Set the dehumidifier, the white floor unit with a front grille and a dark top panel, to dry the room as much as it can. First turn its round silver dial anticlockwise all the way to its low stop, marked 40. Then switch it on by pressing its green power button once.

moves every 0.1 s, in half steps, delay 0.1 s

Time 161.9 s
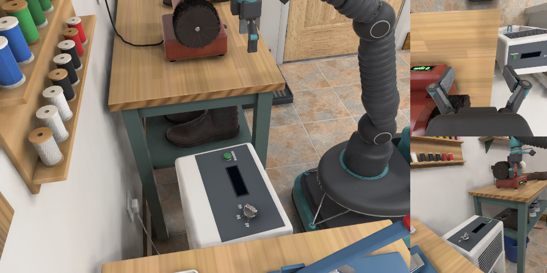C544 R526627479500600500515500401096e610616481

hold
R500502489500502500500
R499506473500506500500
R499512453500510500500
R498518438500514500496
R497522419500518500500
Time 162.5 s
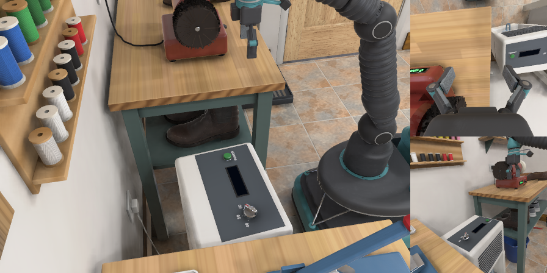C544 R526629472500600500509500400096e611616479

R499526407500520500486
R497530400499522501500
R497532400499522501483
R497532400499522499500
R497534400499522499488
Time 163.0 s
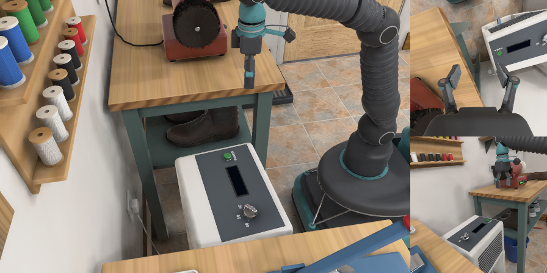C544 R525636448500600501490501400073e610616473

R496534401499522501500
R496536401499522501488
R496538401497522500500
R497540402497522500488
R499540404497522500500
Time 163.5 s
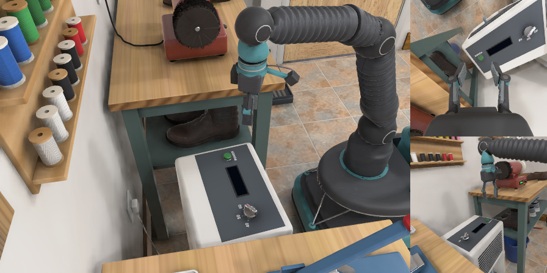C544 R524646422500600501471501404051e605619464

R497542402500522500488
R496544404500524500500
R497548405499524501496
R497550408497522500500
R497554411497522500500
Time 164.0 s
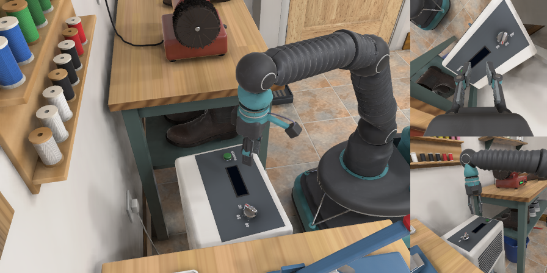C544 R523657396500600501451501413032e599625452

R496556421499520501500
R500552436500518500500
R499546453499514499500
R499538473497510500500
R499526487499506501500
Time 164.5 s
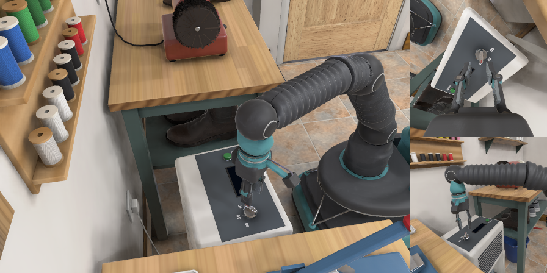C544 R522671379501600500438501421032e594631441

R501514496
hold
hold
R499500501
hold
hold
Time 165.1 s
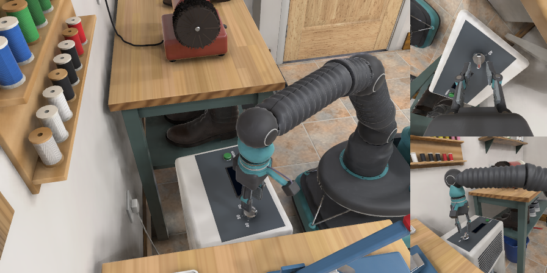C544 R522674378500600500437500423032e594631441

R500512500
R499526499
R499534501
R499532501500500500468
R500522500
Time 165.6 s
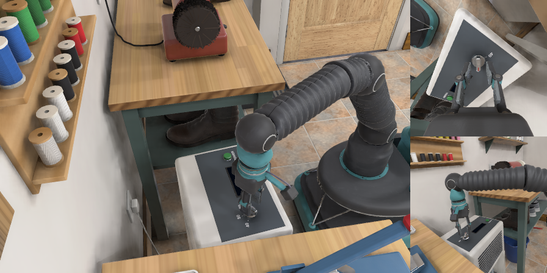C544 R522678378500600500437500423032e594631441

R500512500
hold
R500500500
hold
hold
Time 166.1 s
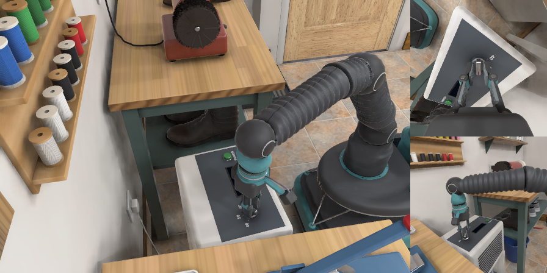C544 R522681378500600500437500423011e594631441

hold
hold
R500500500500476500500
R500500500500450500500
R500500500500424500500
R500500500500404500500
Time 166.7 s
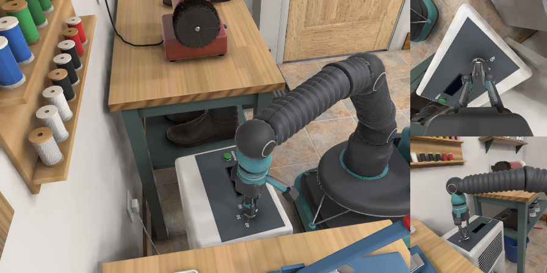C544 R522681378500600500451500413010e594631441

R500500500500394500500
R500500500500394500500
R500500500500394500500
R500500500500394500500
R500500500500400500500
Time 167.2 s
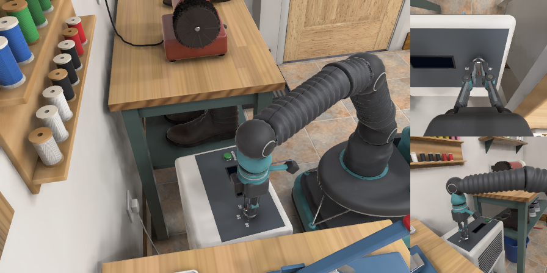C544 R522681378500600500538500408010e595631441

R500500500500412500500
R500500500500430500500
R500500500500448500500
R500500500500466500500
R500500500500478500500
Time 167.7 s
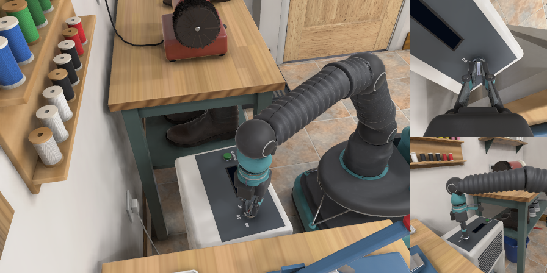C544 R522681378500600500590500456010e595631441

R500500500500486500500
R500500500500490500500
R500500500500490500500
R500500500500500500500
hold
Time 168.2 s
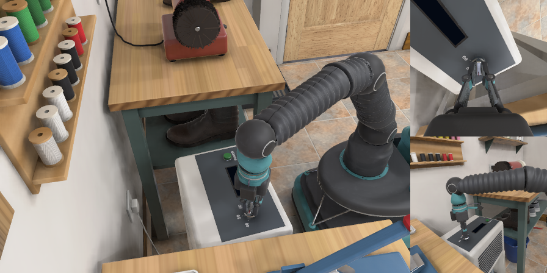C544 R522681378500600500594500467011e594631441

hold
hold
hold
R500500500500500500518
hold
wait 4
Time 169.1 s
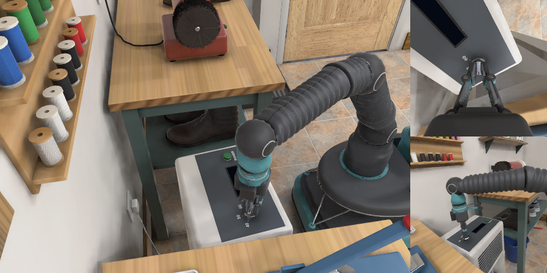C544 R522681378500600500594500465017e594631441

hold
hold
R500492500
R501474501
R497462514500504500500
R488466542500516500500
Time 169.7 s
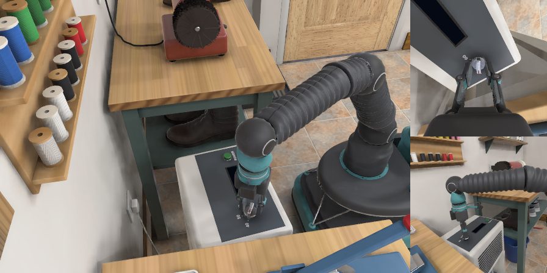C544 R522679378500600500594500465028e594631441

R479478570500526500482
R476486590500532500500
R474492600500536500472
R473498604500536500500
R472502606500536500500
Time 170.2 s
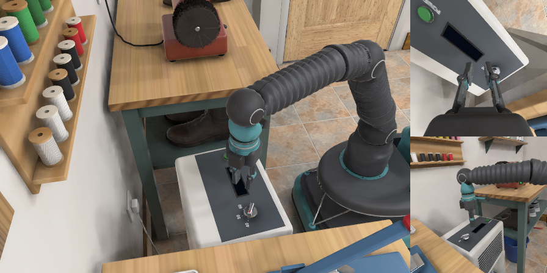C544 R517674396500600500584500445017e596626451

R473506604500536500500
R473510599501536501500
R476516585503532500500
R483518563501524499500
R490516535501514499500
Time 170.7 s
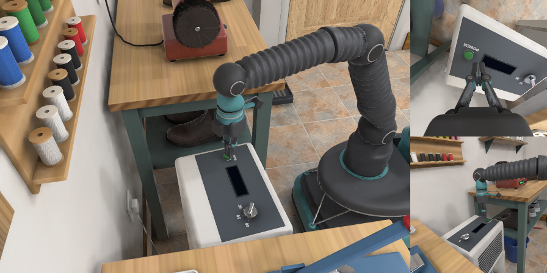C544 R510676422500600500562500422000e598622462

R497510514501506501500
hold
hold
R499500499500500500500
hold
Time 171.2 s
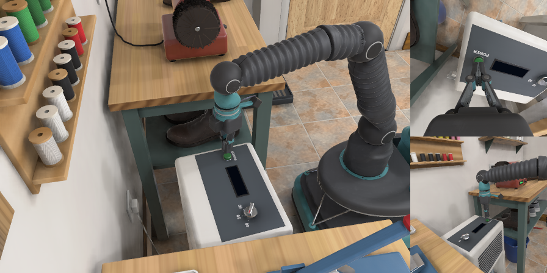C544 R509678427500600500557500418000e599622464

hold
R500512500
R500530500
R500536500
R500528500
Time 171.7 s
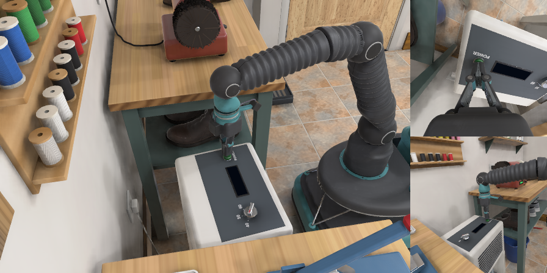C544 R509682427500600500557500418000e598622464

R501516501
hold
hold
hold
hold
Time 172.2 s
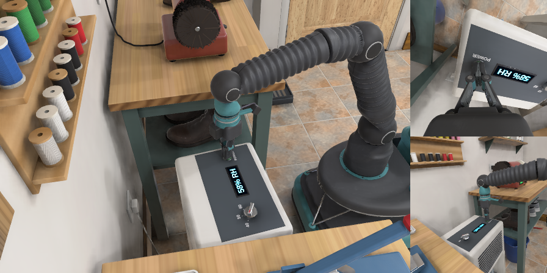C544 R509685427499600500557500418000e598622464

R500486500
R504464499501500499540
R516438490500500500540
R530424482500500500540
R547426474500500500540
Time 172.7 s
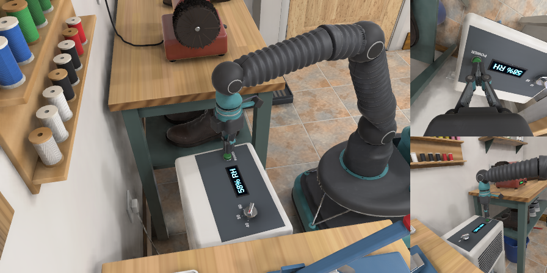C544 R511676425500600500557500418000e599621464

R557438467500500500540
R556454468500500500540
R544468477499500499540
R524486488499500499540
R509496494500500500540
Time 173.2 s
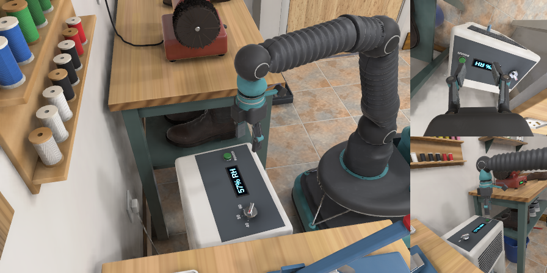C544 R524663418499600500557500418064e608618464

R501500499501500499523
hold
hold
hold
hold
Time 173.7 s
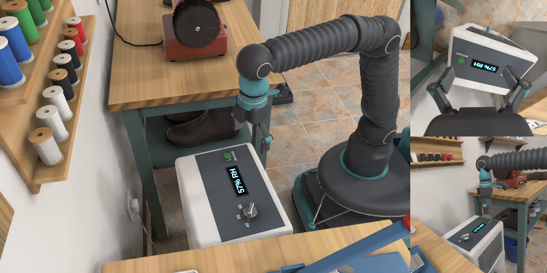C544 R524663418500600500557500418096e608618463

hold
hold
hold
hold
hold
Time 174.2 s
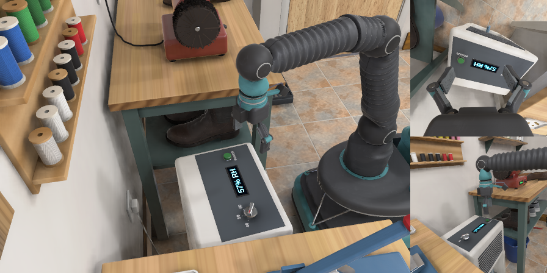C544 R524663418500600500557500418096e608618463

hold
hold
hold
hold
hold
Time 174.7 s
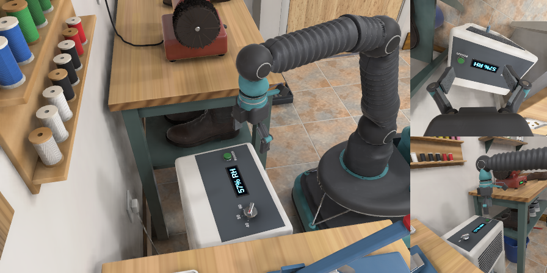C544 R524663418500600500557500418096e608618463

hold
hold
hold
hold
hold
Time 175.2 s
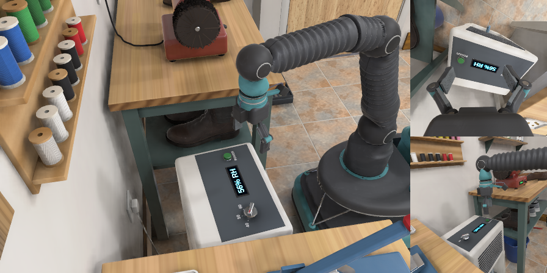C544 R524663418500600500557500418096e608618463

done
